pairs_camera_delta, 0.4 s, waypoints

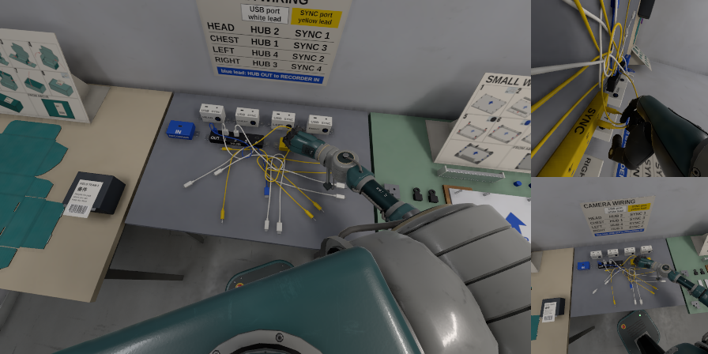R 114 -149 805, -2 -65 76, -100 -3 -5, 12, tips 18 28 107, 17 66 107, 7 43 74, -10 40 66, -21 39 58. Base. Head -18 65. Camera 741, 0 -41 -91

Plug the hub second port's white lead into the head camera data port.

position x=-3 y=+13 z=-48 rotation rx=+0.1 ry=-0.1 rz=+0.0 grip=-1 thumb thumb_x=+0 thumb_y=-1 thumb_z=-1 index index_x=+0 index_y=-1 index_z=+0 middle middle_x=+0 middle_y=+0 middle_z=+0 ring ring_x=+0 ring_y=+0 ring_z=+0 little little_x=+0 little_y=+0 little_z=+1 | base forward=+0 left=+0 turn_left=+0.0
